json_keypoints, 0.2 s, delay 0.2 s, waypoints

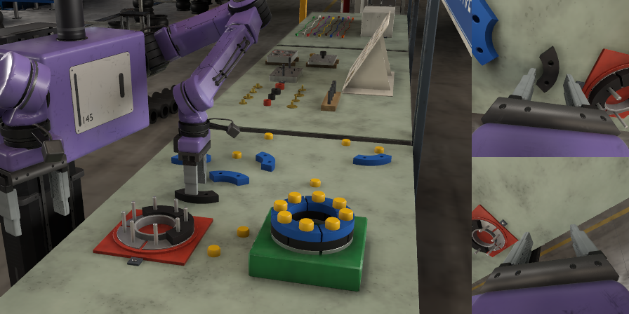R 350 -421 181, 0 0 -100, -16 -99 0, 76. L 328 63 44, 0 0 -100, 27 -96 0, 57. Base. Camera 1011 -991 595, -45 82 -36, 88 48 0
{"right": {"points": [349.5, -421.3, 301.0, 357.5, -373.9, 181.0, 341.9, -468.4, 180.9]}, "left": {"points": [328.1, 62.9, 163.6, 338.2, 25.7, 43.7, 317.8, 99.5, 43.5]}, "base": [0.0, 0.0, 0.000]}

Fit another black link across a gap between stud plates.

{"right": {"points": [348.9, -421.2, 301.2, 357.3, -374.0, 181.2, 341.7, -468.5, 181.2]}, "left": {"points": [327.9, 63.5, 148.3, 337.8, 26.4, 28.4, 317.6, 100.2, 28.3]}, "base": [0.8, 0.0, -0.001]}
